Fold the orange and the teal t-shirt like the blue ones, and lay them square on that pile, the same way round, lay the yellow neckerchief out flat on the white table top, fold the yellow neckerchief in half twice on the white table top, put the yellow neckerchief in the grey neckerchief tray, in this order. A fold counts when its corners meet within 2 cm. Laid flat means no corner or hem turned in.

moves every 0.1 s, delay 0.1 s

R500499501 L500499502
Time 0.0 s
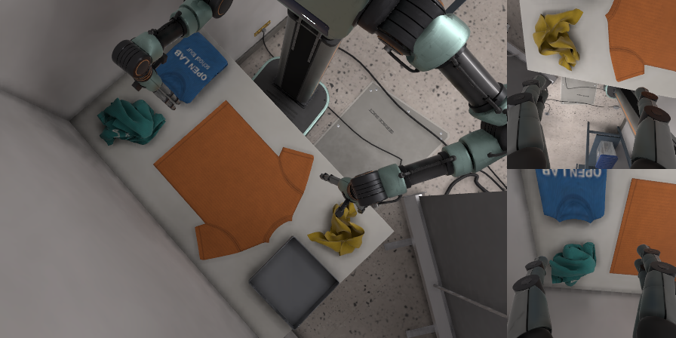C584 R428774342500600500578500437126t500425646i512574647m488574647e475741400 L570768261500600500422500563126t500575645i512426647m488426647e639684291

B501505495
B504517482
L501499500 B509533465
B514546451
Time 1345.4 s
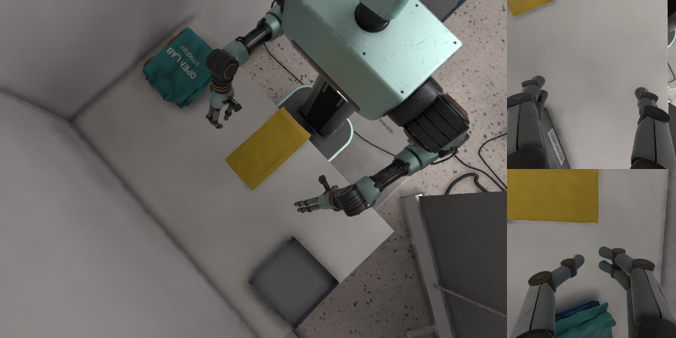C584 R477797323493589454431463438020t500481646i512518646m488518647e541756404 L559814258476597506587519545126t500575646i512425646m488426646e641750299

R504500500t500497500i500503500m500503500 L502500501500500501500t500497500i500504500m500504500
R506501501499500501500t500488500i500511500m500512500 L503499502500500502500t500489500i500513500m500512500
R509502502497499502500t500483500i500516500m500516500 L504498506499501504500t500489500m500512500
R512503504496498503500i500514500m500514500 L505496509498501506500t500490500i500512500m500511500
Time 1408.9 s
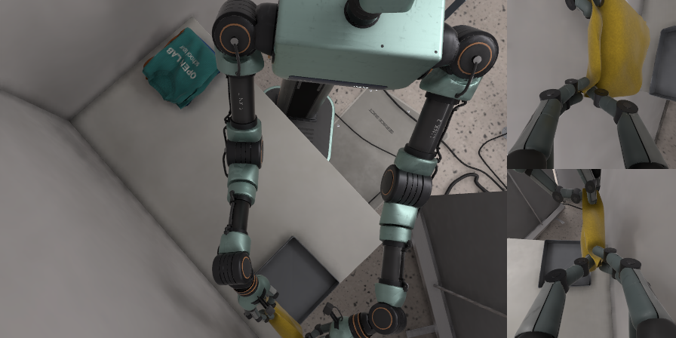C584 R513748182538572443430482431000t500499645i512510650m488518644e499739286 L536748161424552460538585538000t500501645i512489649m488480645e599723261

R501525498e494525503 L501525497e496524502
R501530498e494527504 L501530497e496526503
R501528498e494527504 L501528498e496526503
R500525499e494526503 L501526498e496525503
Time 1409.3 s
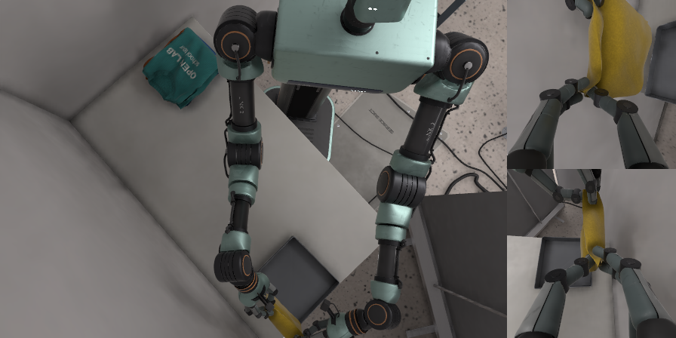C584 R513757182538572443430483431000t500499645i512510650m488518644e499748286 L536758161424552460538585538000t500501645i512489649m488480645e599731261

R500522499e494525503 L501523498e496524502
R501523499e494525503 L501523498e496524502
R501524499e494525503 L501524498e496525502
R501523499e494525503 L501523498e496524502
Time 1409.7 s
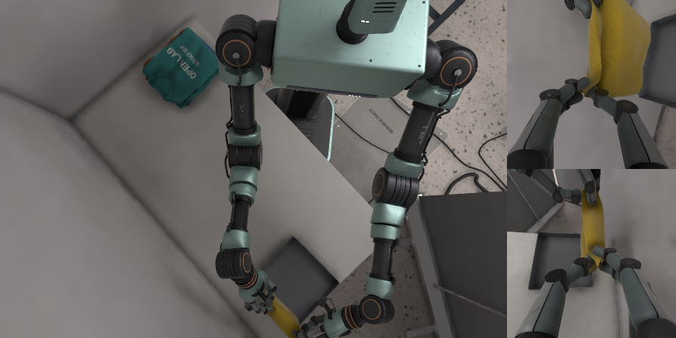C584 R513767182538572442430482431000t500499645i512510650m488518644e499757287 L536767161424552460538585538000t500501645i512489649m488480645e599741261

R501523499e494524503 L501523498e496523502
R501522499e494524502 L501522498e496523502
R501523499e494524502 L501523498e496524502
R501521498e494524502 L501522498e496524502
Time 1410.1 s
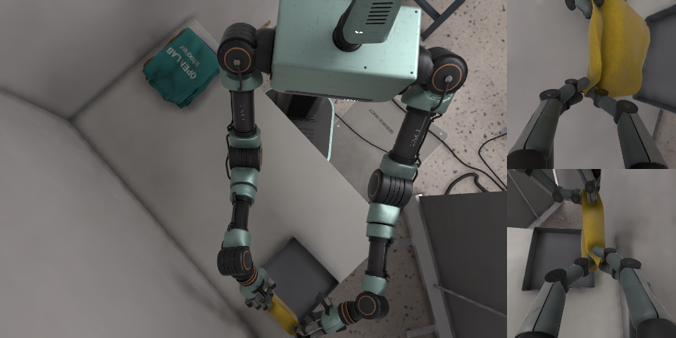C584 R513776182538572443430483431000t500499645i512510650m488518644e499766287 L536776161424552460538585538000t500501645i512489649m488480645e599750261

R501517498e494522500 L501518498e496523502
R501510499e494515501 L501511498e496516502
hold
hold
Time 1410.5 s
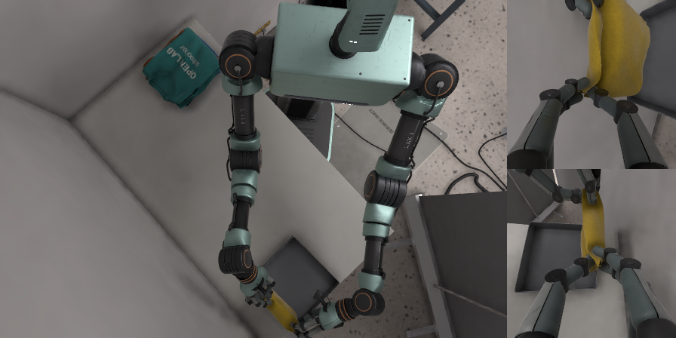C584 R513783182538572443430483431000t500499645i512510650m488518644e499774286 L536783161424552460538585538000t500501645i512489649m488480645e598758261

R501501499500500500500
hold
hold
R500502498
